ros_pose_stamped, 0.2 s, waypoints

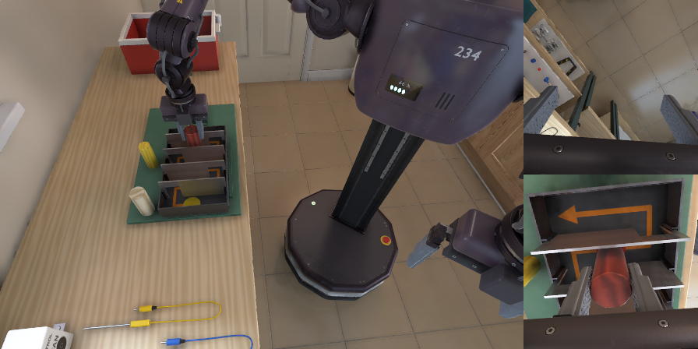R 320 -481 930, 0 0 -100, -61 79 0, 37. L 451 148 1107, 0 0 -100, 0 100 0, 110. Base. Camera 690 -22 1500, -50 -31 -80, -54 84 1
right_pose: {position: {x: 0.3196, y: -0.4806, z: 0.9299}, orientation: {x: 0.324, y: -0.946, z: -0.001, w: 0.002}}
right_gripper: {position: 0.0370}
left_pose: {position: {x: 0.4514, y: 0.1478, z: 1.1071}, orientation: {x: 0.000, y: -1.000, z: -0.001, w: 0.001}}
left_gripper: {position: 0.1100}
base: {forward: 0.0000, left: 0.0000, turn_left: 0.000}

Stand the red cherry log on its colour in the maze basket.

right_pose: {position: {x: 0.3192, y: -0.4807, z: 0.9013}, orientation: {x: 0.324, y: -0.946, z: 0.000, w: 0.001}}
right_gripper: {position: 0.0273}
left_pose: {position: {x: 0.4509, y: 0.1483, z: 1.1071}, orientation: {x: 0.000, y: -1.000, z: 0.000, w: 0.000}}
base: {forward: -0.0001, left: 0.0005, turn_left: 0.000}
